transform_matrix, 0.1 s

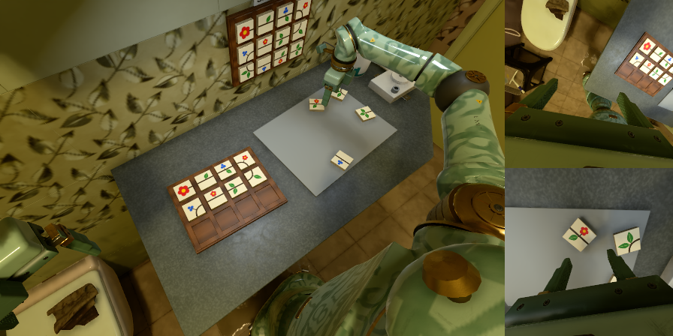R 466 -563 72, 0 -1 -100, 9 -100 1, 66. L 464 238 320, 0 0 -100, 0 -100 0, 110. Base. Camera 244 69 682, 33 -35 -88, -74 -67 -1
right matrix: 0.996 0.086 -0.005 0.466 0.086 -0.996 -0.008 -0.563 -0.005 0.007 -1.000 0.072; gripper: 0.066
left matrix: 1.000 0.000 0.000 0.464 0.000 -1.000 0.000 0.238 0.000 0.000 -1.000 0.320; gripper: 0.110
base: 0.000 0.000 0.000

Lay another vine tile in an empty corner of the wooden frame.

right matrix: 0.991 0.134 0.000 0.466 0.134 -0.991 -0.014 -0.612 -0.002 0.014 -1.000 0.063
left matrix: 1.000 0.000 -0.001 0.464 0.000 -1.000 0.000 0.238 -0.001 0.000 -1.000 0.320
